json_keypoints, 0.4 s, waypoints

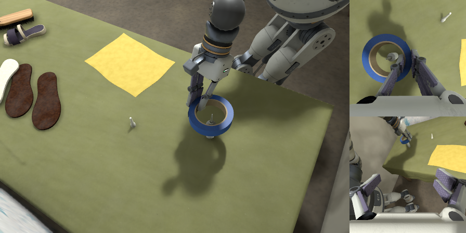R 332 -80 299, 8 82 -57, 84 -36 -41, 120. L 448 372 112, 29 16 -94, 50 -87 0, 16. Camera 563 736 618, -7 -55 -83, -97 23 -7
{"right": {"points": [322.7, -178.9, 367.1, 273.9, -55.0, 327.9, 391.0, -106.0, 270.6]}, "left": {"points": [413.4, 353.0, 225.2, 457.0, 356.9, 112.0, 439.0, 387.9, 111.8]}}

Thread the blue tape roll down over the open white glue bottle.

{"right": {"points": [322.5, -178.9, 367.2, 273.6, -55.0, 328.0, 390.7, -105.9, 270.7]}, "left": {"points": [413.0, 352.6, 160.7, 452.8, 363.5, 47.6, 442.5, 381.1, 47.5]}}
